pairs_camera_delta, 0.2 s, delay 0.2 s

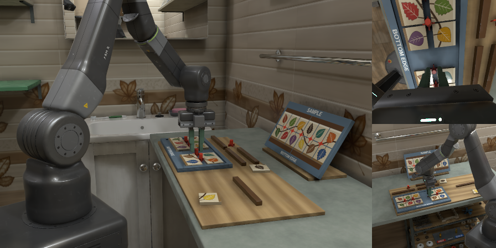R 34 76 1127, 1 98 22, 98 -5 18, 17. Base. Camera 1215, -1 -98 -22

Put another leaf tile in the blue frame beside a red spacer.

position x=+1 y=-6 z=-2 rotation rx=+0.0 ry=+0.0 rz=-0.1 grip=+1 | base forward=+0 left=+0 turn_left=+0.0
